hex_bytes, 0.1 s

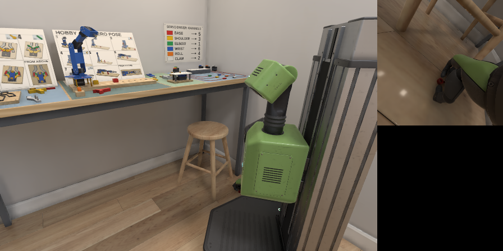R 374 993 1183, 0 100 1, -72 0 69, 15, tips 17 26 107, 17 68 108, 6 44 75, -10 40 66. Base. Camera 990, 0 37 93, 100 0 0

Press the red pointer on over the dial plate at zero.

800800800800800800D80800800800800800800800800800800800800800800800
